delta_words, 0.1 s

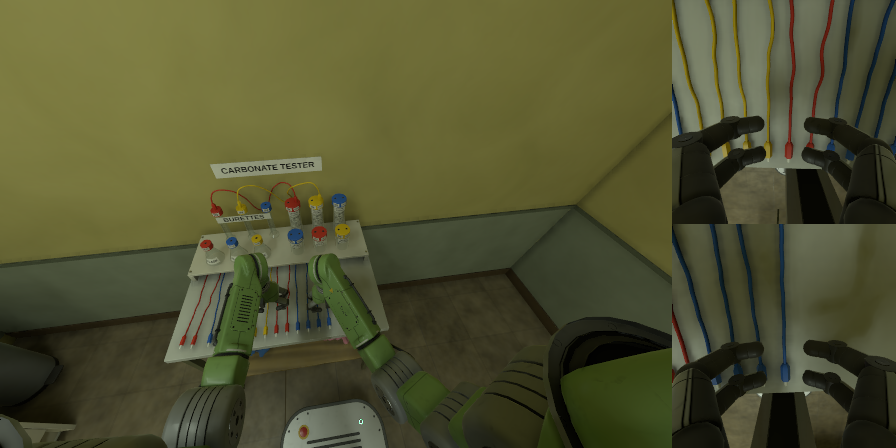R -30 782 341, 0 100 3, 99 0 12, 38, tips 18 -27 130, 18 27 130, -18 28 131, -18 -27 130. L -227 763 332, -1 100 4, 99 0 14, 38, tips 18 27 131, 18 -27 130, -18 -27 130, -18 27 130. Base. Camera 826, 0 73 69, 100 0 0

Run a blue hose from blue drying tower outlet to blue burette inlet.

R right 1 down 3 near 3 tipnear 1 cw 1 close 1t500500500i500500500m500500500r500500500 L right 2 down 4 near 5 tipnear 2 tipright 1 open 1t500500500i500500500m500500500r500500500 B500500500
